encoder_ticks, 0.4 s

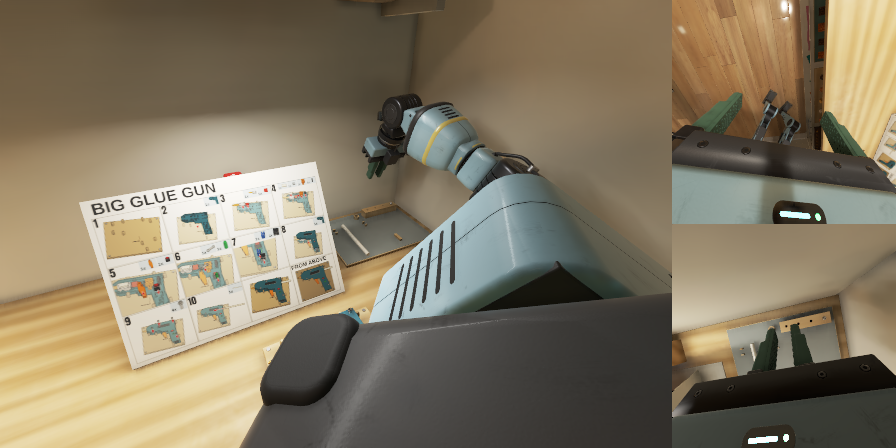R joints -28 76 81 70 72 -82 8, 316 -842 162, 31 -29 -90, -70 -71 -1, 20. L joints 130 49 -68 108 -74 115 -92, 456 252 281, 0 0 -100, 41 -91 0, 110. Torso joints 350. Base. Head -70 34. Camera 163 -84 490, 28 -78 -55, -94 -34 0
1726,2907,2970,2841,2871,1120,2144,20,3531,2608,1273,3275,1207,3356,998,110,350,0,0,2048,1249,2429

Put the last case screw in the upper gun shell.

1706,2918,2843,2787,2761,1208,2531,20,3532,2608,1273,3275,1208,3357,998,110,349,0,0,2048,1249,2429
